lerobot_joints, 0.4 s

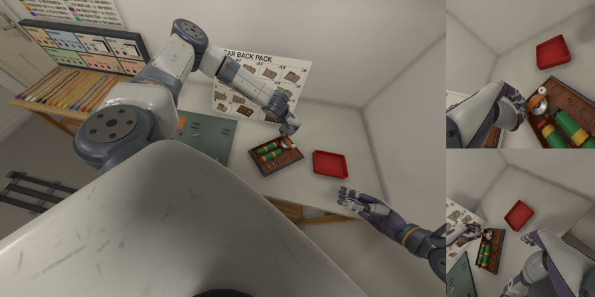R joints 46 69 -70 120 -98 35 -92, 443 -135 146, -18 89 -41, 79 -11 -60, 96, tips 15 -12 123, 21 106 124, 4 106 125, -13 107 122, -28 104 102. L joints 86 44 -115 101 47 -35 55, 570 147 67, 0 0 -100, -88 48 -1, 6, tips 16 -36 123, 24 -54 124, 6 -59 125, -11 -43 56, -22 -42 51. Torso joints 756. Base. Head 47 60. Camera 95 49 630, 33 36 -87, 74 -68 0
{"right_j1.pos": 46.4, "right_j2.pos": 68.9, "right_j3.pos": -70.0, "right_j4.pos": 120.4, "right_j5.pos": -98.3, "right_j6.pos": 34.7, "right_j7.pos": -92.2, "right_grip.pos": 100, "right_thumb_x.pos": 15.0, "right_thumb_y.pos": -12.1, "right_thumb_z.pos": 123.1, "right_index_x.pos": 21.1, "right_index_y.pos": 105.7, "right_index_z.pos": 124.2, "right_middle_x.pos": 4.0, "right_middle_y.pos": 106.4, "right_middle_z.pos": 125.3, "right_ring_x.pos": -12.5, "right_ring_y.pos": 106.7, "right_ring_z.pos": 121.6, "right_little_x.pos": -28.1, "right_little_y.pos": 104.4, "right_little_z.pos": 102.2, "left_j1.pos": 85.7, "left_j2.pos": 43.8, "left_j3.pos": -115.2, "left_j4.pos": 101.0, "left_j5.pos": 47.1, "left_j6.pos": -34.9, "left_j7.pos": 54.7, "left_grip.pos": 6, "left_thumb_x.pos": 16.3, "left_thumb_y.pos": -35.9, "left_thumb_z.pos": 123.3, "left_index_x.pos": 23.6, "left_index_y.pos": -53.8, "left_index_z.pos": 124.0, "left_middle_x.pos": 5.5, "left_middle_y.pos": -59.2, "left_middle_z.pos": 124.8, "left_ring_x.pos": -10.5, "left_ring_y.pos": -43.1, "left_ring_z.pos": 56.1, "left_little_x.pos": -21.9, "left_little_y.pos": -42.0, "left_little_z.pos": 50.9, "t1.pos": 756.0, "forward.pos": 0.0, "left.pos": 0.0, "turn_left.pos": 0.0, "pan.pos": 47.3, "tilt.pos": 60.5}

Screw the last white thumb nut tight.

{"right_j1.pos": 46.5, "right_j2.pos": 68.8, "right_j3.pos": -70.0, "right_j4.pos": 120.4, "right_j5.pos": -98.4, "right_j6.pos": 34.7, "right_j7.pos": -92.1, "right_grip.pos": 100, "right_thumb_x.pos": 14.9, "right_thumb_y.pos": -12.0, "right_thumb_z.pos": 123.1, "right_index_x.pos": 21.1, "right_index_y.pos": 105.6, "right_index_z.pos": 124.3, "right_middle_x.pos": 3.9, "right_middle_y.pos": 106.3, "right_middle_z.pos": 125.3, "right_ring_x.pos": -12.6, "right_ring_y.pos": 106.7, "right_ring_z.pos": 121.6, "right_little_x.pos": -28.1, "right_little_y.pos": 104.3, "right_little_z.pos": 102.2, "left_j1.pos": 86.0, "left_j2.pos": 44.0, "left_j3.pos": -115.5, "left_j4.pos": 100.5, "left_j5.pos": 48.2, "left_j6.pos": -34.1, "left_j7.pos": 53.4, "left_grip.pos": 8, "left_thumb_x.pos": 16.1, "left_thumb_y.pos": -33.7, "left_thumb_z.pos": 123.3, "left_index_x.pos": 23.7, "left_index_y.pos": -56.2, "left_index_z.pos": 123.7, "left_middle_x.pos": 5.5, "left_middle_y.pos": -61.3, "left_middle_z.pos": 124.8, "left_ring_x.pos": -10.3, "left_ring_y.pos": -43.0, "left_ring_z.pos": 55.9, "left_little_x.pos": -21.3, "left_little_y.pos": -41.7, "left_little_z.pos": 51.1, "t1.pos": 756.0, "forward.pos": 0.0, "left.pos": 0.0, "turn_left.pos": 0.0, "pan.pos": 47.3, "tilt.pos": 60.5}
